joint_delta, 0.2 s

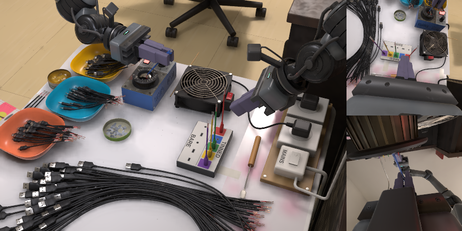R joints 8 50 -76 97 14 36 -152, 303 -65 155, 37 93 0, -93 37 0, 8. L joints 59 44 -95 91 -43 13 -151, 412 108 129, -13 -63 -77, -98 20 0, 0. Torso joints 338. Base. Camera 1107 116 780, -70 -15 -70, -19 98 -2

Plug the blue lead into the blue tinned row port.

R503524509545487469536492 L500500500500500500500501 B500500500
